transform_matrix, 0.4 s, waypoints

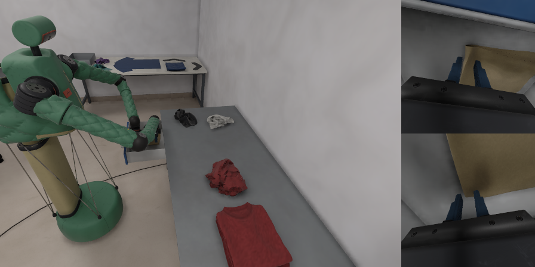R 640 190 689, 0 0 -100, 6 100 0, 25. L 482 194 689, 0 0 -100, 7 100 0, 26. Base. Camera 655 -1284 1814, 21 78 -58, 97 -22 5
right matrix: -0.998 0.062 0.000 0.640 0.062 0.998 0.004 0.190 0.000 0.004 -1.000 0.689; gripper: 0.025
left matrix: -0.998 0.065 0.004 0.482 0.065 0.998 -0.002 0.194 -0.005 -0.002 -1.000 0.689; gripper: 0.026
base: 0.000 0.000 0.000

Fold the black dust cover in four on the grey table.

right matrix: -0.998 0.062 0.000 0.646 0.062 0.998 0.003 0.155 0.000 0.003 -1.000 0.815
left matrix: -0.998 0.065 0.005 0.503 0.065 0.998 -0.001 0.184 -0.006 -0.001 -1.000 0.808
